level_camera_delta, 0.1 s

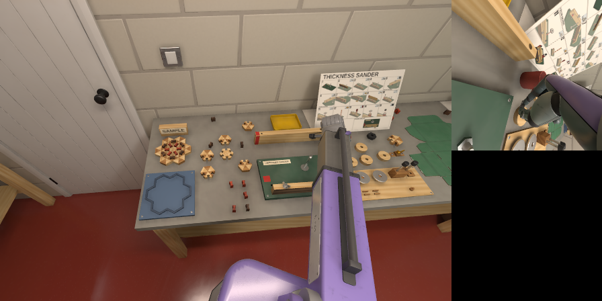R 520 764 579, 39 84 -39, 46 19 87, 0, tips 15 40 123, 16 63 122, 7 35 80, -8 30 71, -17 31 63. Base. Camera 831, 0 80 60, 100 0 0

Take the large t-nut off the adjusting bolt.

R497501499508496526500t500506498i500496499m500499498r500500499l501500501 B500500500
